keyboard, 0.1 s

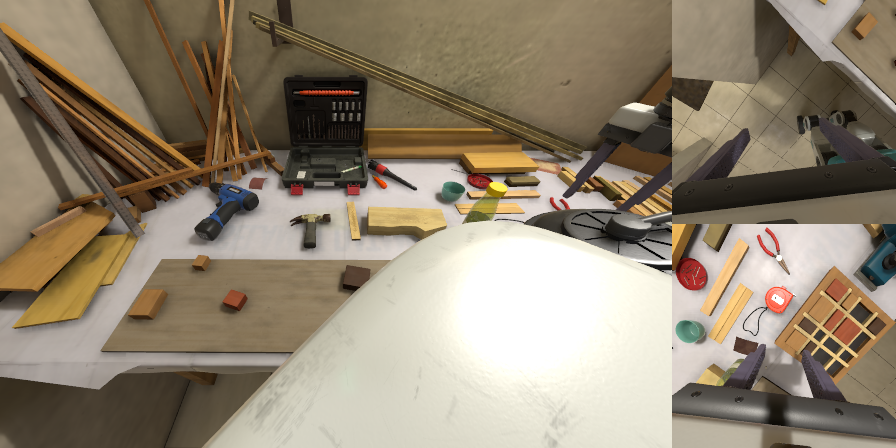R 520 291 350, 1 100 0, 48 -1 -88, 67. L -415 235 -145, 0 100 0, 68 0 73, 128. Base. Camera 461, 0 71 70, 100 0 0

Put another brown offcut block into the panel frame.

R> a26 r11 w3 q4
